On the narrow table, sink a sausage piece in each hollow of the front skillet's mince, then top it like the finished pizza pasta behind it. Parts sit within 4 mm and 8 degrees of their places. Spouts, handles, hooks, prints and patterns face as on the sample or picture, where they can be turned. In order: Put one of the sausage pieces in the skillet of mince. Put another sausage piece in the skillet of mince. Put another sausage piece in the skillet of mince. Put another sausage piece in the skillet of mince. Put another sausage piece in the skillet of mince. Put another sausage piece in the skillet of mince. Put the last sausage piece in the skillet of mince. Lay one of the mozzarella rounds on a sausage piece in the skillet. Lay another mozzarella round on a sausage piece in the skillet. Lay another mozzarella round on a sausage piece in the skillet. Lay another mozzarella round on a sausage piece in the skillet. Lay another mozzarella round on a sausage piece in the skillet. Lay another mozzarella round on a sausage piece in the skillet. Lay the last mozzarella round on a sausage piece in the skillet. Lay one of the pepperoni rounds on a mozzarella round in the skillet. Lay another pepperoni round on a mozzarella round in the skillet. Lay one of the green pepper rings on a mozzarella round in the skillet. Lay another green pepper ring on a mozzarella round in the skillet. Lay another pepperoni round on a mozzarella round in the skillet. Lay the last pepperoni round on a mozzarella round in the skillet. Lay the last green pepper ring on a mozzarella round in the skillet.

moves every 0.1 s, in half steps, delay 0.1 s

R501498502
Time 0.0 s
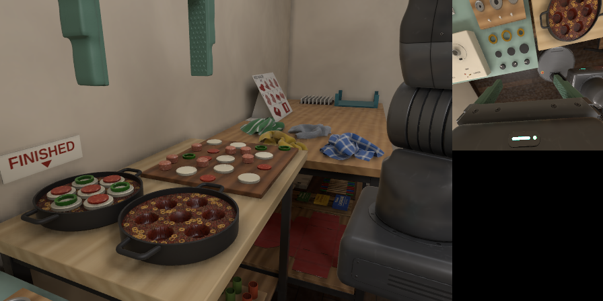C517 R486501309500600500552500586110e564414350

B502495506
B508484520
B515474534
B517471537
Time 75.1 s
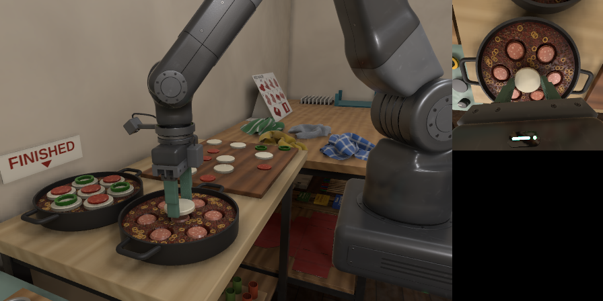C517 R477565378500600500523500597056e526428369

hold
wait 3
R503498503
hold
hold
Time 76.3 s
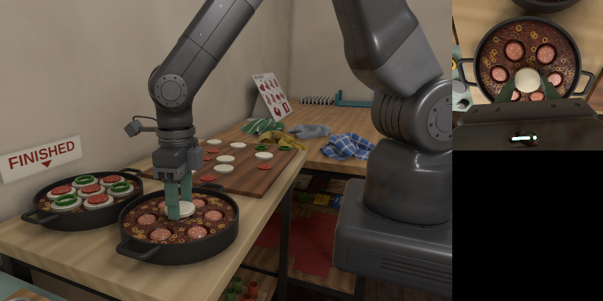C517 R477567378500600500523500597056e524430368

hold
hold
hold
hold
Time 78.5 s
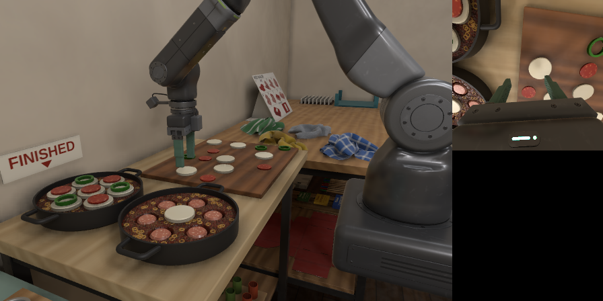C517 R472564443500600499523501597071e520437405

R499524521
R501514507
hold
hold
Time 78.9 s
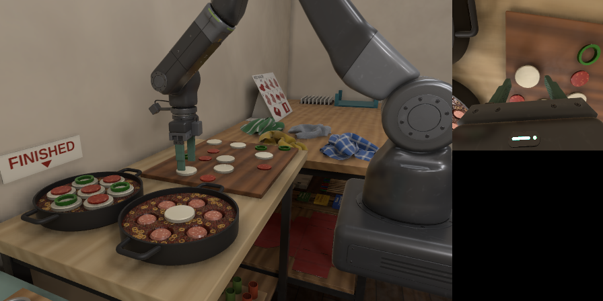C517 R471568448500600500523500597071e518439408

hold
hold
R500498497
hold
R500498497
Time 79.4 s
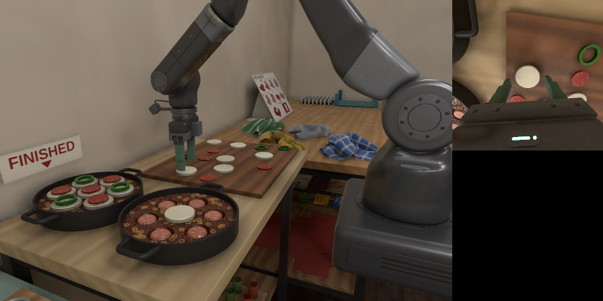C517 R471568447500600500523500597071e517439408

hold
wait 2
R503510500500500500497
R504522502
R501522502
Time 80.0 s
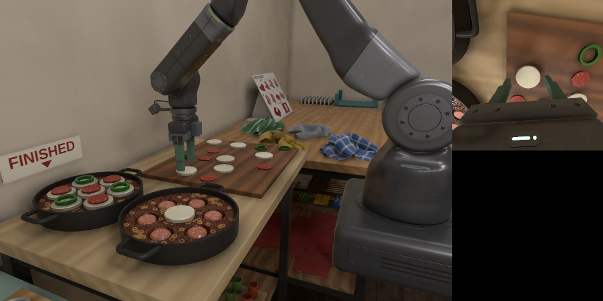C517 R471569447500600500523500597071e516440408

R502516499
R502508499
R502502499500500500497
hold
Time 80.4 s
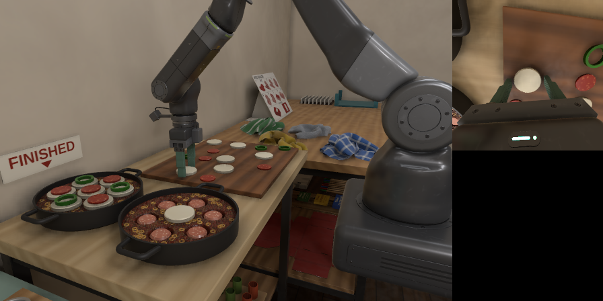C517 R471573448500600500523500597065e515442409

R502498499500500500497
hold
R502498499500500500497
hold
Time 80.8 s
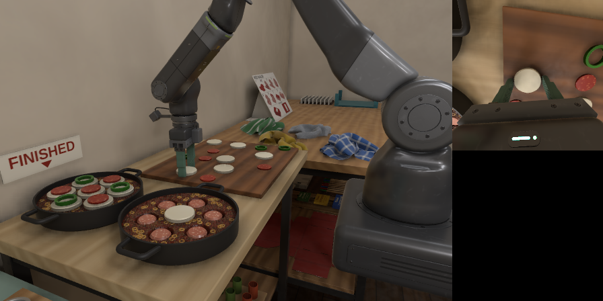C517 R471573448500600500523500597059e515442409

R502498499501500502497
hold
R502500499500500500500
hold
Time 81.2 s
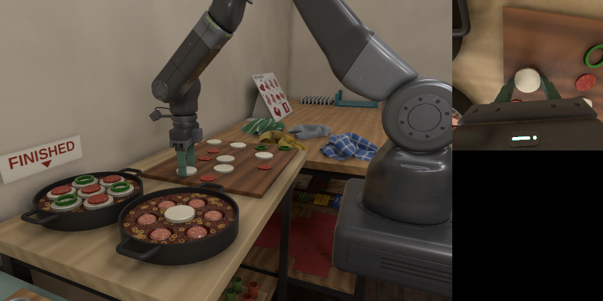C517 R471573447500600500523500597057e515442409

hold
R501484502
R502466496
R506454479
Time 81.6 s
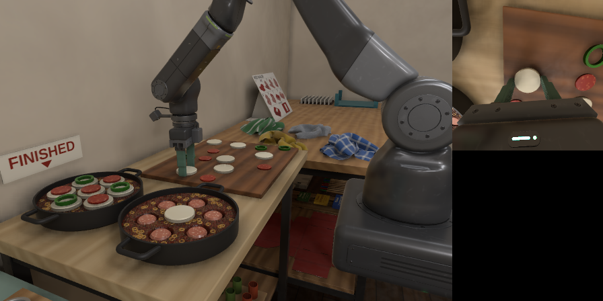C517 R471570448500600500523500597057e517440408

R511452457
R514462432
R517476411
R519490401
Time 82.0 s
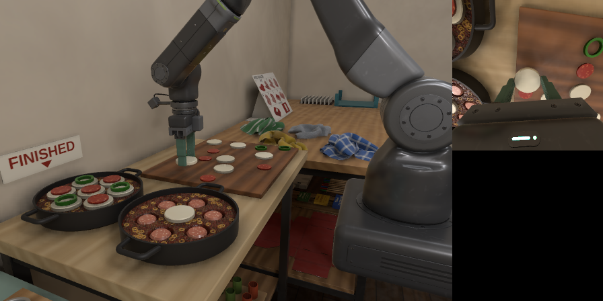C517 R473562436500600500523500597057e523432398

R520496398
R521498400
R519498401
R519498401
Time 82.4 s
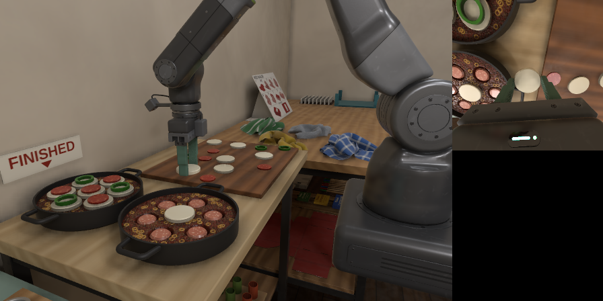C517 R477561414500600500523500597057e527428386

R519500401
R519498401
R521498400
R519500401
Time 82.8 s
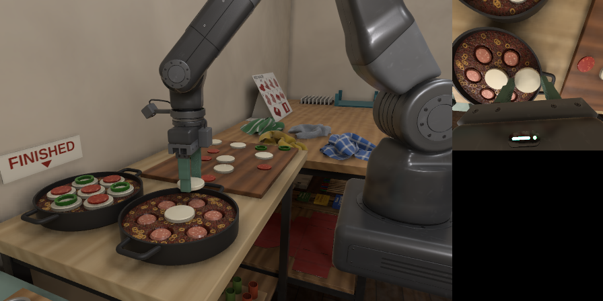C517 R481561391500600501523499597057e531425374

R519500404
R518504412
R517508426
R511514447
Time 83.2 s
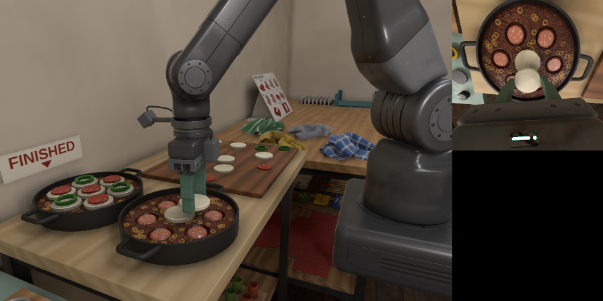C517 R485562371500600501523499597057e533424364

R507516468
R503510487
R502502499
hold
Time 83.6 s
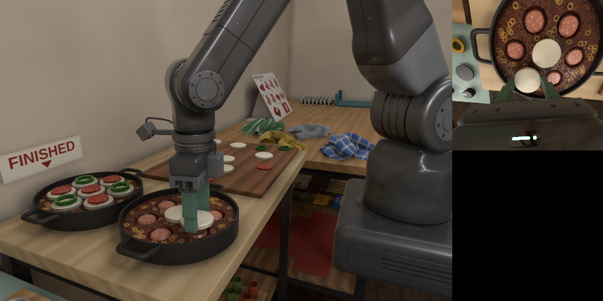C517 R486565365500600500523500597057e532425362

hold
hold
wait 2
R503500503
hold
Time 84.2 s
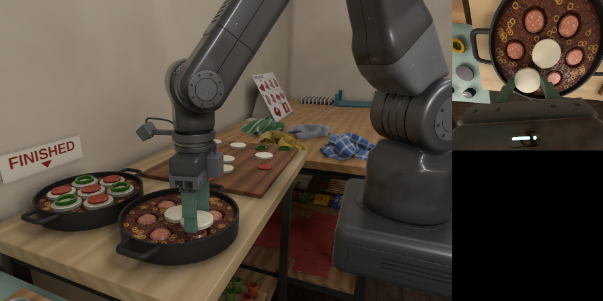C517 R486565365500600500523500597057e532425362

hold
hold
R501508502
R500516500
R500516500
